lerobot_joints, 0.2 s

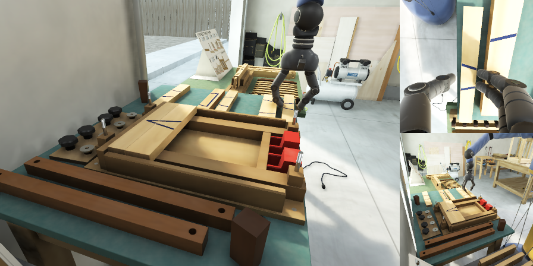R joints 85 70 -115 113 -63 -13 117, 569 -488 38, 0 0 -100, 97 23 0, 45, tips 0 -35 177, 15 32 178, -15 33 178. Torso joints 846. Base. Camera 416 316 310, 49 -74 -46, -83 -55 1
{"j1.pos": 84.8, "j2.pos": 69.6, "j3.pos": -114.8, "j4.pos": 113.0, "j5.pos": -63.1, "j6.pos": -13.3, "j7.pos": 117.4, "grip.pos": 29, "thumb_x.pos": 0.0, "thumb_y.pos": -34.7, "thumb_z.pos": 176.8, "index_x.pos": 15.2, "index_y.pos": 32.5, "index_z.pos": 177.7, "middle_x.pos": -15.2, "middle_y.pos": 32.5, "middle_z.pos": 177.6, "t1.pos": 846.3, "forward.pos": 0.0, "left.pos": 0.0, "turn_left.pos": 0.0}

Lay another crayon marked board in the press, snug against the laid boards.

{"j1.pos": 84.5, "j2.pos": 70.4, "j3.pos": -114.8, "j4.pos": 113.8, "j5.pos": -62.9, "j6.pos": -13.9, "j7.pos": 117.2, "grip.pos": 30, "thumb_x.pos": 0.0, "thumb_y.pos": -34.6, "thumb_z.pos": 177.1, "index_x.pos": 15.2, "index_y.pos": 32.9, "index_z.pos": 177.7, "middle_x.pos": -15.2, "middle_y.pos": 32.9, "middle_z.pos": 177.7, "t1.pos": 846.3, "forward.pos": 0.0, "left.pos": 0.0, "turn_left.pos": 0.0}
